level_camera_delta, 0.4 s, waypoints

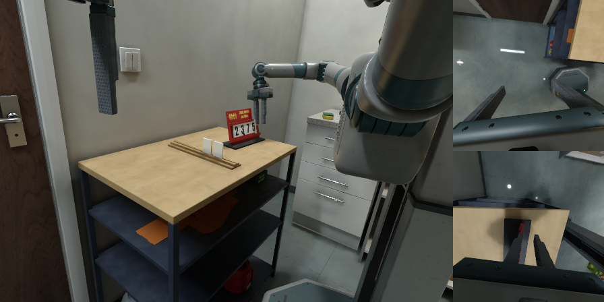R 193 272 1255, 9 96 -28, 73 -26 -64, 29. L -182 64 272, 0 100 0, 38 0 92, 128. Base. Camera 369, 2 33 94, 100 -7 0

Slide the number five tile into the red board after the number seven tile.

R485500482500500500500 L500500500 B500500500
